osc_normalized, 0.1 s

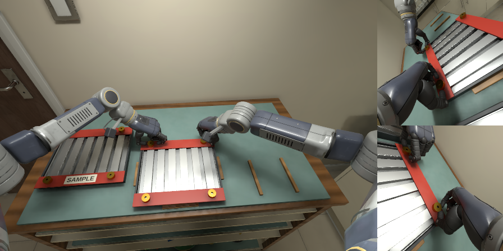R 560 -114 896, 1 0 -100, 85 53 0, 1, tips 15 37 106, 18 60 107, 6 45 63, -10 43 56, -22 42 50. L 558 96 895, 0 0 -100, 4 100 0, 22, tips 17 -21 106, 17 -73 108, 6 -43 74, -10 -41 66, -22 -39 59. Base. Camera 116 -10 1456, 69 -5 -72, -8 -100 0

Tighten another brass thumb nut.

[0.000, 0.000, 0.000, 0.000, 0.000, 0.000, 1.00, 0.000, 0.000, 0.000, 0.000, 0.000, 0.000, 0.000, 0.000, 0.000, 0.000, 0.000, 0.000, 0.000, 0.000, 0.000, 0.000, 0.006, -0.002, 0.010, 0.001, 0.260, 0.54, 0.000, 0.000, 0.000, 0.000, 0.000, 0.000, 0.000, 0.000, 0.000, 0.000, 0.000, 0.000, 0.000, 0.000, 0.000, 0.000, 0.000, 0.000]
